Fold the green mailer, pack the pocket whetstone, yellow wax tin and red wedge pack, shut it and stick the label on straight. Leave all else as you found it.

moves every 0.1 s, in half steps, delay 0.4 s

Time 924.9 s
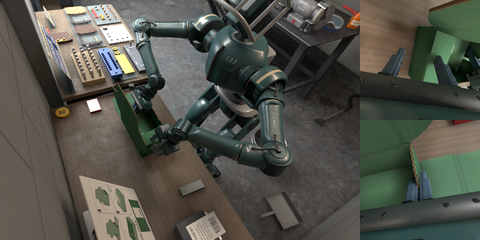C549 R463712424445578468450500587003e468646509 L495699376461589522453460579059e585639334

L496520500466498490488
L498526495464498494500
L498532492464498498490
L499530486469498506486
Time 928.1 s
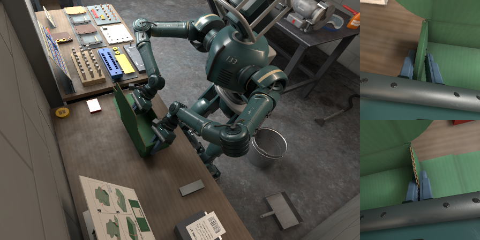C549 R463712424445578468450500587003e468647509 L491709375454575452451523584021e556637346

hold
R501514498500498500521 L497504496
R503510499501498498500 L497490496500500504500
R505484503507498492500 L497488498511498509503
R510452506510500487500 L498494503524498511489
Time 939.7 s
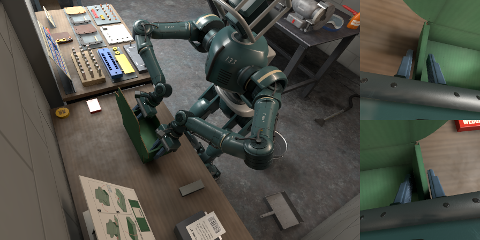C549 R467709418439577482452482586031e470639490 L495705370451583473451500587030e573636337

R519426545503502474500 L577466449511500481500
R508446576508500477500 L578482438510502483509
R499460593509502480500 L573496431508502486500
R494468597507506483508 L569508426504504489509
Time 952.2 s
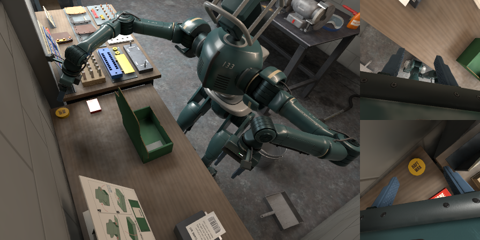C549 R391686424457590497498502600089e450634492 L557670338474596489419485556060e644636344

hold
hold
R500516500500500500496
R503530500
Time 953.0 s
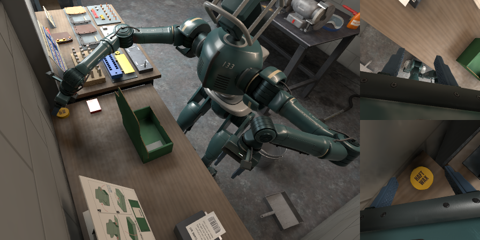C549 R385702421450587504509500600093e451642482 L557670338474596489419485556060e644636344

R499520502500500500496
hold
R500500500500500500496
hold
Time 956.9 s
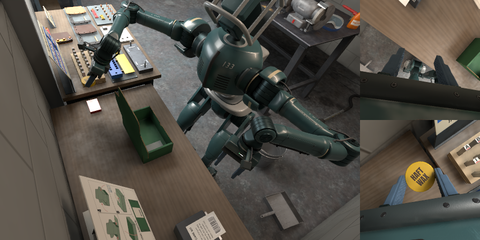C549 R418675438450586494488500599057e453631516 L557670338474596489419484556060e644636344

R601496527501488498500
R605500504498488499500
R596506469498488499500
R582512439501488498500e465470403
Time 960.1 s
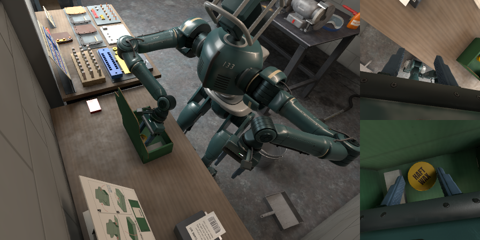C549 R481711391457586473450502587064e458643460 L557670338474596489419485556060e644636344

R518412537500506497500
R504426556498514496503
R483450575500524494500
R467472587499534492500
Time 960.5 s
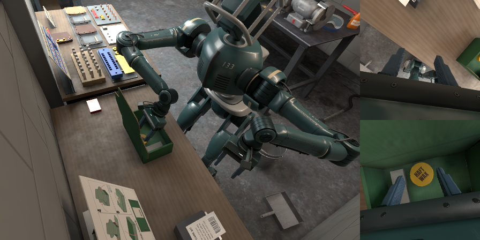C549 R483700393457587475450500587064e458638461 L557670338474596489419485556060e644636344

R456486597498538490500
R454488603497538492504
R454490603499538492500
R454492595499538492500
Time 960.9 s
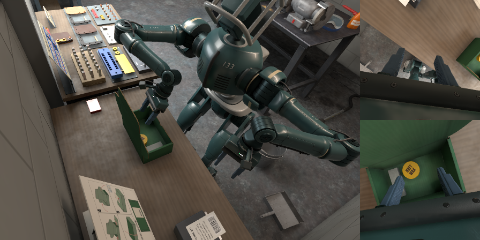C549 R482686406457588480462502592067e455630469 L557670338474596489419484556060e644636344

R453494594499536492500e500500611
R449496599499536492504
R446498596498536493500
R441500587498536493500
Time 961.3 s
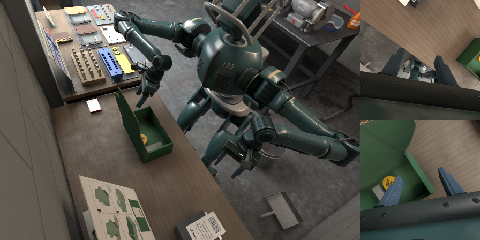C549 R473684427458590490489506599071e450630490 L557670338474596489419484556060e644636344

R432502563498538490500
R425506535498538490504
R421508503499538492500
R419506480499538492500
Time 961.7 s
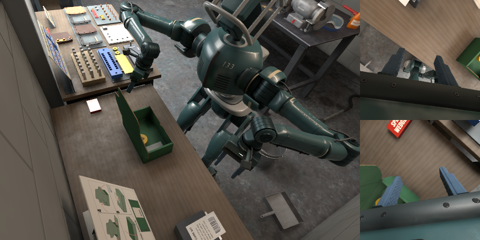C549 R462683447462593499516508598075e452631514 L557670338474596489419484556060e644636344

R415506464498538493500e484490452
R412510455497536492504e483490440
R416510451497536492500e482500432
R423516455498536493500e485504432
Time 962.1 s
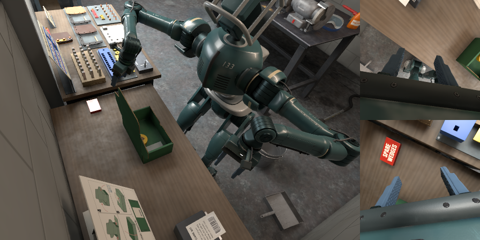C549 R448684453469595506540507591079e455634524 L557670338474596489419485556060e644636344

R430530458498536493500e488510431
R441548465497536495504
R466576476495538493500
R488592490495534493500
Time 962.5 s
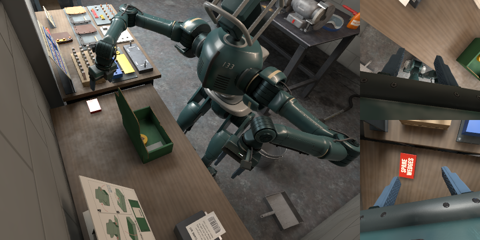C549 R430686444479597512564504577083e452633513 L557670338474596489419485556060e644636344

R500566497498520496500
hold
hold
R500498497500500500500
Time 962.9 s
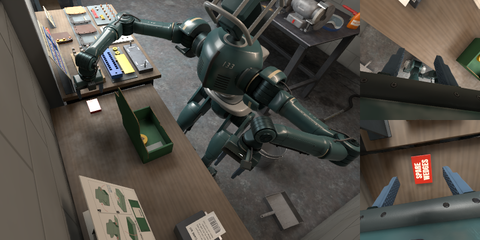C549 R417696437488598515583501556087e450637500 L557670338474596489419485556060e644635344

R498500499
hold
R502502501500500500496
R503514500
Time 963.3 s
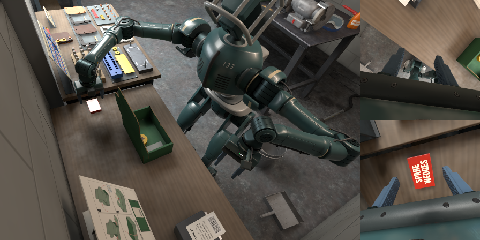C549 R417704437492598515588500548087e449641498 L557670338474596489419485556060e644635344

R504528498499500502496
R507536498500500500496
R506536500500502500496
R501534498500500500496
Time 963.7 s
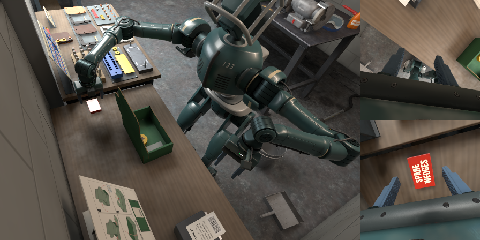C549 R418704437492598515588500548083e449641498 L557670338474596489419485556060e644635344

R500532500500500500496
R500522500500500500495
hold
hold
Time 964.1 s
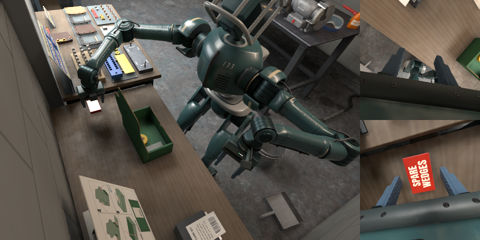C549 R419711437492598515588500547075e450644498 L557670338474596489419485556060e644635344

R501500498500500500496
hold
R500500500500500500496
hold
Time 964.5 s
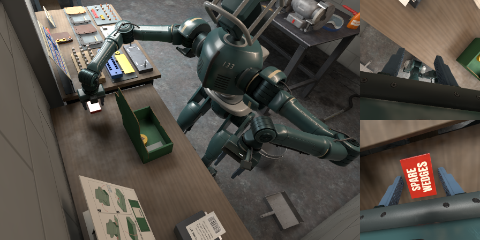C549 R418715437492598515588500547070e450646497 L557670338474596489419485556060e644635344

R500500500500500500496
hold
R500500500500500500496
hold
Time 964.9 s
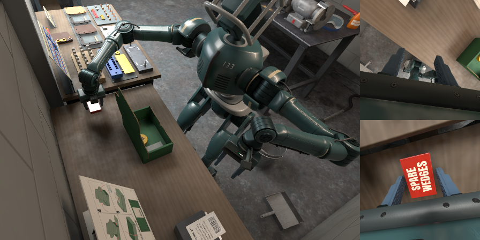C549 R419715436492598515588500547062e450646497 L557670338474596489419485556060e644635344

R500500500500500500496
hold
R500500500500500500496
hold
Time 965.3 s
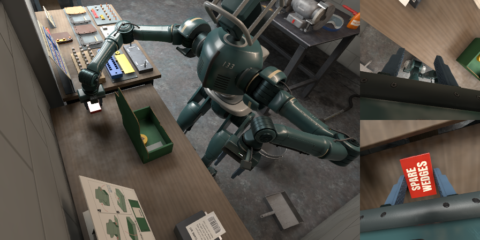C549 R419715436492598515588500547054e450646497 L557670338474596489419485556060e644635344

R500500500500500500496
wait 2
R500472500500500500505
R500442500500498500500
R500426500500492500500
R502426501500484500500
R513424506500476500500
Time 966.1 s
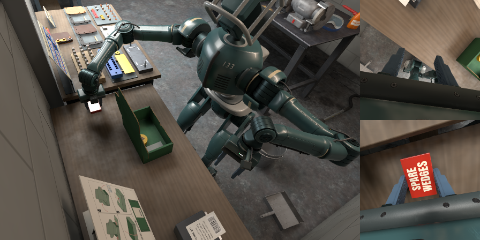C549 R419715436492598515588500547051e450646497 L557670338474596489419485556060e644635344

R527426515500470500500
R537444521500468500500
R546464526501466498500
R553480530501464498500
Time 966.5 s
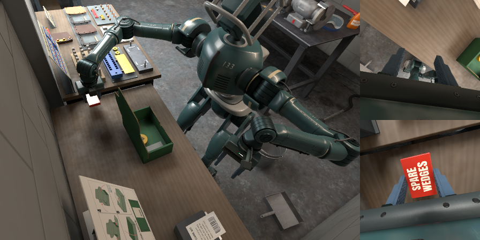C549 R419702437491598515585500553051e450640499 L557670338474596489419485556060e644635344

R561484534500464500500
R568486538500466500500e514490554
R571486540501466498500
R571488537501466498500
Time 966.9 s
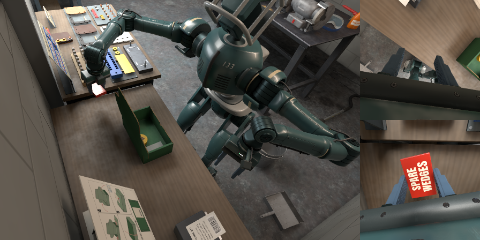C549 R426689441487598512570500571051e451636508 L557670338474596489419485556060e644635344

R570490532501464498500
R567492521501464498500
R563494507501466498500
R566498488500466500500
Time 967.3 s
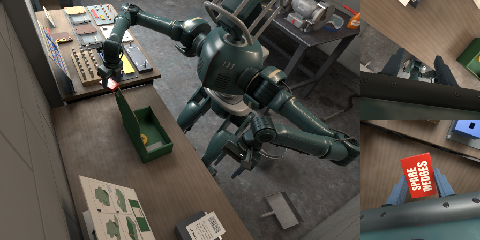C549 R440686449484598508549501587051e453634520 L557670338474596489419485556060e644635344

R569502469500466500500
R566508448501464498500
R556510435500464497500e479492426
R550510427498466499500e481492418
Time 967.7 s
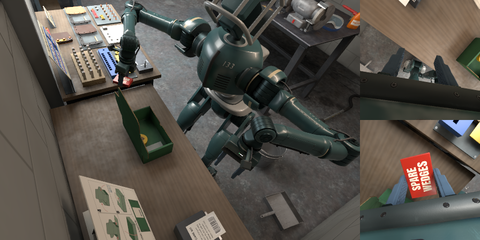C549 R455684454483598504525500597051e456634526 L557670338474596489419485556060e644635344

R545510423500466500500e484494412
R539510418500464500500e489498409
R535510417500464500500e495500411
R529510417498466499500e500500421
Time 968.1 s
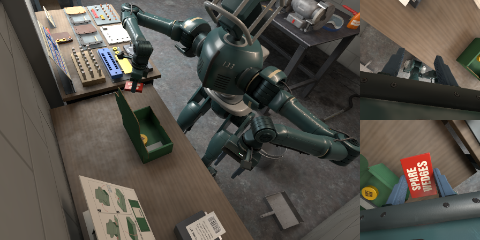C549 R467685446482598501502500600051e452633515 L557670338474596489419485556060e644635344

R527512417498466499500
R517524428499470502500
R511540441499474502500
R501560462500486500500
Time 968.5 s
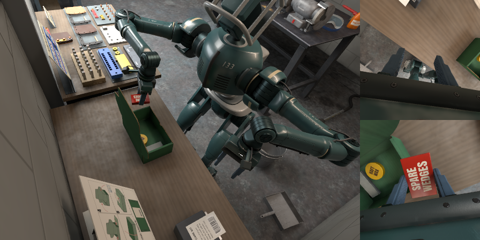C549 R476688430483598496476499597051e450633496 L557670338474596489419485556060e644636344

R494574476
R491574489
R493568496499500502500
R496558499
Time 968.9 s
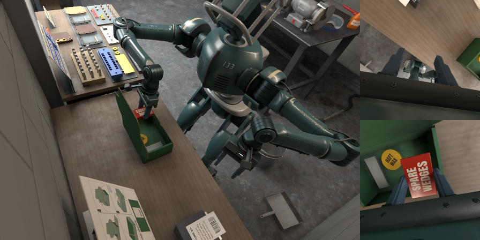C549 R481692413484598492454500589051e451635481 L557670338474596489419485556060e644635344

R498544499
R500524500
hold
hold
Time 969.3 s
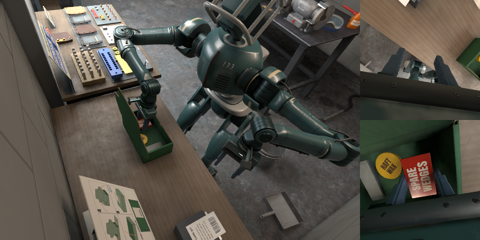C549 R480708409485598492450500587051e451643478 L557670338474596489419485556060e644635344

R500500500500500500510
R500500500500500500507
hold
hold
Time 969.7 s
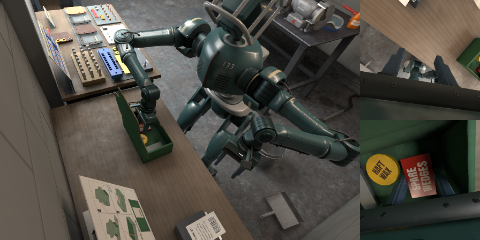C549 R480714408485598491450500587051e452646478 L557670338474596489419485556060e644635344

R500496500
R500476500
R502450501
R506430502
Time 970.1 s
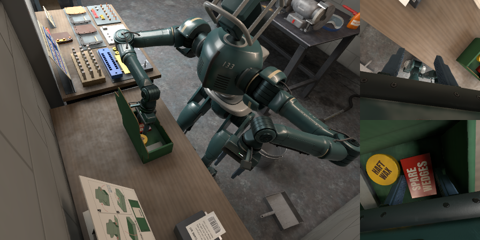C549 R480714408485598491450500587058e452646478 L557670338474596489419485556060e644635344

R509422508
R510414522
R507418538
R499434560
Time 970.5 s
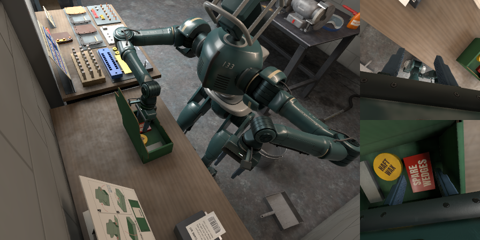C549 R480707409485598491450500587058e451643478 L557670338474596489419485556060e644635344

R489452580e494472580
R480464591e497480598
R476470593e503490606
R467474587498500499500e511500615
